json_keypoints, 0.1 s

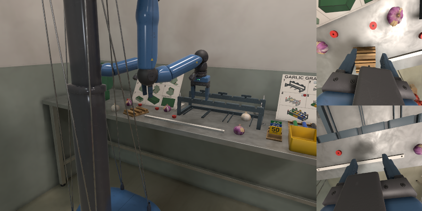R 358 -370 158, 13 1 -99, 1 -100 -1, 69. L 391 1 119, 10 -3 -100, -47 -88 -2, 66. Base. Camera -767 -743 435, 84 48 -27, 50 -87 1
{"right": {"points": [341.9, -371.2, 276.8, 357.6, -326.1, 158.2, 358.0, -414.8, 157.7]}, "left": {"points": [379.4, 4.6, 238.3, 370.6, -36.5, 117.9, 411.0, 39.5, 119.8]}, "base": [0.0, 0.0, 0.000]}

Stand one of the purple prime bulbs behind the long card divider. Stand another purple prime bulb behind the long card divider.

{"right": {"points": [334.4, -427.1, 260.0, 347.0, -383.0, 140.5, 347.5, -471.7, 140.8]}, "left": {"points": [414.4, -44.4, 226.3, 397.6, -82.8, 105.9, 447.0, -12.3, 107.3]}}
